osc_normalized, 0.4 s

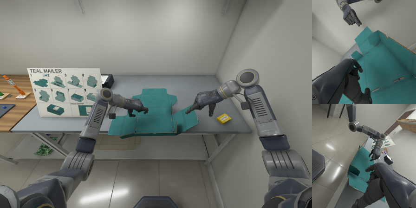R 488 -210 954, 5 8 -100, 6 99 8, 72, tips 15 -12 123, 15 105 124, 6 44 74, -10 40 66, -21 39 59. L 569 100 845, 15 -19 -97, -14 97 -21, 32, tips 16 -14 112, 15 -79 112, 6 -44 74, -10 -40 66, -22 -39 60. Base. Camera 114 -1 1395, 71 0 -71, 1 -100 0

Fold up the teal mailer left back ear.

[-0.044, 0.543, 0.033, -0.134, 0.099, 0.024, -0.51, 0.000, 0.000, 0.000, 0.000, 0.000, 0.000, 0.000, 0.000, 0.000, 0.000, 0.000, 0.000, 0.000, 0.000, 0.000, 0.229, 0.318, 0.066, -0.279, -0.108, 0.256, 0.56, -0.004, -0.002, -0.021, 0.002, 0.017, -0.030, 0.000, 0.004, -0.003, 0.000, 0.000, 0.000, -0.001, -0.005, -0.008, 0.000, 0.000, 0.000]
